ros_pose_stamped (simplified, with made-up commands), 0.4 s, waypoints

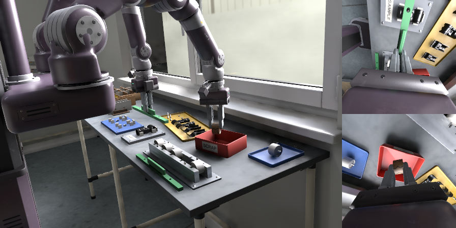R 513 -46 106, -1 0 -100, -66 75 0, 25. L 368 203 146, 0 0 -100, 100 1 0, 7. Base. Camera -75 -867 434, 44 86 -27, 87 -47 -10
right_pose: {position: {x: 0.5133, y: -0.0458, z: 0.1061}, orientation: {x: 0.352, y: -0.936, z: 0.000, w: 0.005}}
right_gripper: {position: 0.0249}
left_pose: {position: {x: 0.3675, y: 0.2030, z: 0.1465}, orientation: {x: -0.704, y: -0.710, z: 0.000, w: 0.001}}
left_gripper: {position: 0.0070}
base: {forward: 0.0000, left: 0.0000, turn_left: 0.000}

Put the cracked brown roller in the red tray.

right_pose: {position: {x: 0.5343, y: -0.0378, z: 0.1035}, orientation: {x: 0.313, y: -0.950, z: 0.000, w: 0.002}}
right_gripper: {position: 0.0140}
left_pose: {position: {x: 0.3673, y: 0.2031, z: 0.1465}, orientation: {x: -0.704, y: -0.710, z: 0.000, w: 0.002}}
left_gripper: {position: 0.0002}
